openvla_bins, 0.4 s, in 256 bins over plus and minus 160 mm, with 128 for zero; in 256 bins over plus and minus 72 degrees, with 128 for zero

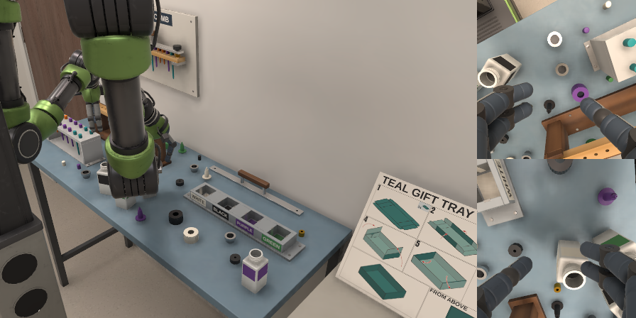R -254 6 1274, -2 86 50, -79 29 -54, 50, tips 0 -34 146, 12 33 147, -12 33 147. L -484 -121 1374, -3 86 51, -30 -49 82, 49, tips 0 34 146, 12 -33 147, -12 -33 147. Base. Camera 804, 3 -86 -50

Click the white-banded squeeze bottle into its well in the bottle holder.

107 132 146 128 126 127 101 128 128 128 128 128 128 128 128 128 128 128 128 128 128 128 101 128 128 128 128 128 128 128 128 128 128 128 128
